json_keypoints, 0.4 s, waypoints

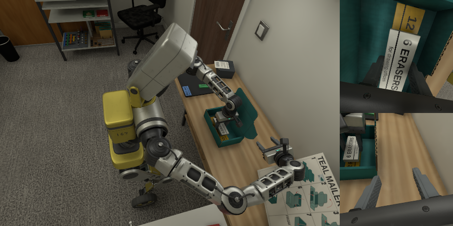R 584 -237 152, 21 82 -53, 94 -2 35, 60. L 467 -48 46, 0 0 -100, -100 -1 0, 44. Base. Camera -23 -491 919, 21 55 -81, 96 -27 7
{"right": {"points": [558.2, -335.0, 216.1, 546.5, -236.1, 138.2, 621.1, -237.4, 166.0]}, "left": {"points": [467.2, -47.7, 166.4, 435.4, -47.7, 46.4, 499.4, -47.4, 46.5]}, "base": [0.0, 0.0, 0.000]}

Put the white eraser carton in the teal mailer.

{"right": {"points": [558.1, -335.1, 216.0, 546.4, -236.2, 138.2, 621.0, -237.5, 166.0]}, "left": {"points": [466.7, -47.7, 152.0, 440.0, -47.7, 32.0, 494.1, -47.4, 32.1]}, "base": [0.0, 0.1, 0.000]}
